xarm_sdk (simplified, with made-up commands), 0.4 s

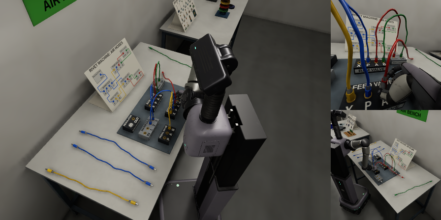R 106 -419 73, 61 23 -75, 41 -91 5, 3, tips 16 28 91, 15 49 91, 5 38 52, -9 37 46. Base. Camera 296 542 1118, -9 -65 -76, -99 9 4
arm.set_servo_cartesian([105.6, -418.6, 72.7, 176.1, -40.8, 26.6])
arm.set_gripper_position(28)
arm.move_thumb(15.8, 28.2, 91.0)
arm.move_index(15.3, 48.6, 91.4)
arm.move_middle(5.3, 38.4, 51.6)
arm.move_ring(-9.0, 36.9, 46.1)
base.move(0.0, 0.0, 0.0)

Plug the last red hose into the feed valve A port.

arm.set_servo_cartesian([105.1, -418.0, 67.5, 176.1, -40.7, 26.6])
arm.set_gripper_position(0)
arm.move_thumb(16.5, 42.2, 83.4)
arm.move_index(18.3, 35.4, 82.6)
arm.move_middle(5.2, 38.3, 51.4)
arm.move_ring(-9.0, 37.0, 45.9)
